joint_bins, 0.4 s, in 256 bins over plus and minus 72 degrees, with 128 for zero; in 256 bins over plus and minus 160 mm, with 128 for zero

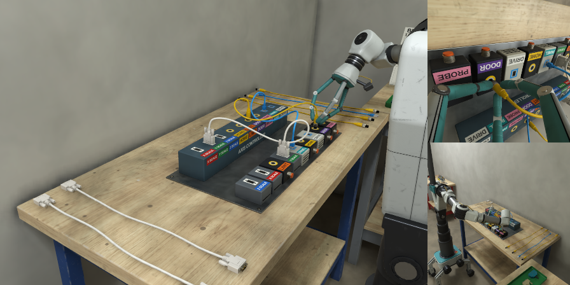R joints 104 102 -120 76 -49 75 83, 388 -568 78, 28 55 -78, 41 67 62, 15, tips 0 -19 200, 12 3 201, -11 3 200. Torso joints 368. Base. Camera -22 609 532, 53 -74 -41, -82 -58 0

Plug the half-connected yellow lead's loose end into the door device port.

126 128 133 131 118 127 135 1 128 128 128 128 128 128 128 128 128 128 128 128 128
